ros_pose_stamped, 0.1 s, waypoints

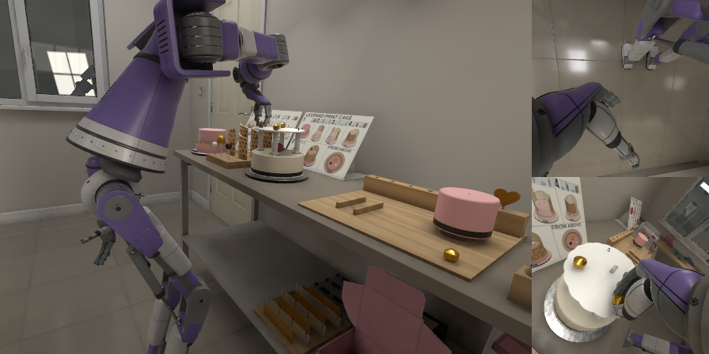R 435 103 1013, 0 0 -100, 21 -98 0, 17, tips 13 31 124, 24 62 125, 6 63 125, -10 43 56. L -191 225 534, -69 -61 -40, -40 -14 90, 96, tips 15 12 123, 21 -106 124, 4 -106 125, -13 -107 122. Base. Camera -232 -890 1079, 56 79 -24, 82 -57 6
right_pose: {position: {x: 0.4346, y: 0.1031, z: 1.0132}, orientation: {x: 0.994, y: 0.106, z: 0.001, w: 0.002}}
right_gripper: {position: 0.0170}
right_thumb: {thumb_x: 0.0134, thumb_y: 0.0307, thumb_z: 0.1242}
right_index: {index_x: 0.0237, index_y: 0.0621, index_z: 0.1250}
right_middle: {middle_x: 0.0060, middle_y: 0.0632, middle_z: 0.1250}
right_ring: {ring_x: -0.0100, ring_y: 0.0430, ring_z: 0.0556}
left_pose: {position: {x: -0.1912, y: 0.2250, z: 0.5335}, orientation: {x: 0.733, y: -0.403, z: -0.186, w: 0.515}}
left_gripper: {position: 0.0960}
left_thumb: {thumb_x: 0.0151, thumb_y: 0.0120, thumb_z: 0.1231}
left_index: {index_x: 0.0211, index_y: -0.1057, index_z: 0.1242}
left_middle: {middle_x: 0.0040, middle_y: -0.1062, middle_z: 0.1253}
left_ring: {ring_x: -0.0125, ring_y: -0.1069, ring_z: 0.1216}
base: {forward: 0.0000, left: 0.0000, turn_left: 0.000}

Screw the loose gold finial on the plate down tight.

right_pose: {position: {x: 0.4343, y: 0.1021, z: 1.0132}, orientation: {x: 0.998, y: 0.069, z: 0.002, w: 0.002}}
right_gripper: {position: 0.0023}
right_thumb: {thumb_x: 0.0174, thumb_y: 0.0407, thumb_z: 0.1212}
right_index: {index_x: 0.0227, index_y: 0.0582, index_z: 0.1240}
right_middle: {middle_x: 0.0059, middle_y: 0.0589, middle_z: 0.1229}
right_ring: {ring_x: -0.0099, ring_y: 0.0426, ring_z: 0.0559}
left_pose: {position: {x: -0.1911, y: 0.2252, z: 0.5332}, orientation: {x: 0.734, y: -0.406, z: -0.183, w: 0.513}}
base: {forward: 0.0003, left: -0.0001, turn_left: 0.000}
